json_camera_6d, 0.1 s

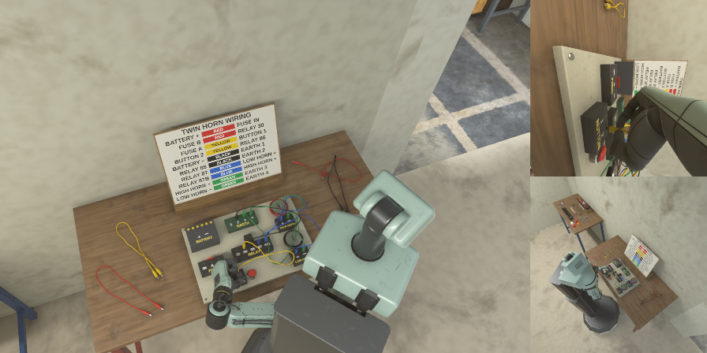R -97 343 1584, 59 -7 81, -60 -71 38, 0, tips 21 43 128, 25 65 131, 8 54 76, -13 52 67. Base. Camera 1574, 3 -56 -83
{"arm": {"position": [-0.097, 0.343, 1.584], "rotation": [-0.542, 0.706, 0.457, -0.600, -0.705, 0.377], "gripper": 0.000, "thumb": [0.021, 0.043, 0.128], "index": [0.025, 0.065, 0.131], "middle": [0.008, 0.054, 0.076], "ring": [-0.013, 0.052, 0.067]}, "base": [0.000, 0.000, 0.000]}

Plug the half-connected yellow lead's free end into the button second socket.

{"arm": {"position": [-0.098, 0.344, 1.585], "rotation": [-0.542, 0.707, 0.455, -0.601, -0.704, 0.379], "gripper": 0.000, "thumb": [0.024, 0.051, 0.124], "index": [0.027, 0.055, 0.125], "middle": [0.008, 0.054, 0.076], "ring": [-0.013, 0.052, 0.067]}, "base": [0.000, 0.000, 0.000]}
